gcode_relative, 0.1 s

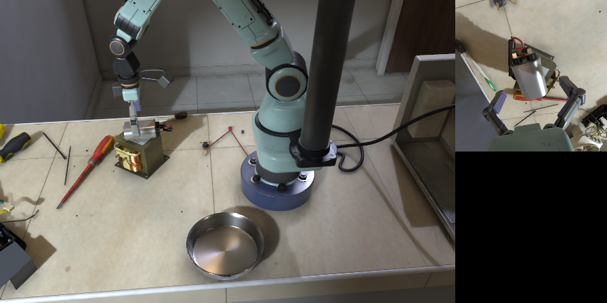R 318 -116 118, 0 0 -100, -7 100 0, 92. Camera 162 677 676, -5 -77 -64, -100 8 -1

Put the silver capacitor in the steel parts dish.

G91 G1 X0.0 Y0.2 Z-3.9
